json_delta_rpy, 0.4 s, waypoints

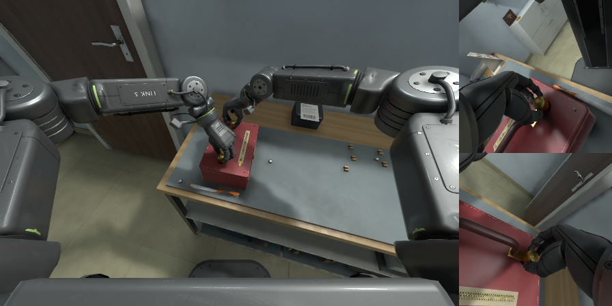R 591 -12 898, 0 -1 -100, 54 84 -1, 20, tips 15 22 104, 22 54 105, 4 55 105, -8 35 48, -18 35 43. L 436 24 898, 0 0 -100, 60 80 0, 16, tips 6 -24 103, 22 -55 105, 4 -51 104, -8 -33 50, -18 -33 45. Base. Head 0 52. Camera 130 0 1307, 61 0 -79, 0 -100 0

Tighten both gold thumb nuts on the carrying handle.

{"right": {"position": {"x": 0.1, "y": -0.2, "z": 0.0}, "rotation": {"roll": 0.2, "pitch": -0.2, "yaw": 31.3}, "grip": 0.00, "thumb": {"thumb_x": 0.8, "thumb_y": 24.7, "thumb_z": -9.0}, "index": {"index_x": -3.3, "index_y": -10.3, "index_z": -2.9}, "middle": {"middle_x": 1.3, "middle_y": -9.6, "middle_z": -4.0}, "ring": {"ring_x": 0.0, "ring_y": -0.5, "ring_z": 5.2}, "little": {"little_x": 0.1, "little_y": -1.7, "little_z": 5.1}}, "left": {"position": {"x": -0.7, "y": 1.3, "z": 0.6}, "rotation": {"roll": 0.2, "pitch": -0.3, "yaw": 40.3}, "grip": 0.37, "thumb": {"thumb_x": 7.0, "thumb_y": 5.3, "thumb_z": 1.5}, "index": {"index_x": -2.2, "index_y": 0.0, "index_z": -0.1}, "middle": {"middle_x": 1.0, "middle_y": -3.6, "middle_z": 0.8}, "ring": {"ring_x": 0.0, "ring_y": -1.0, "ring_z": 5.2}, "little": {"little_x": 0.0, "little_y": 0.0, "little_z": 5.2}}}
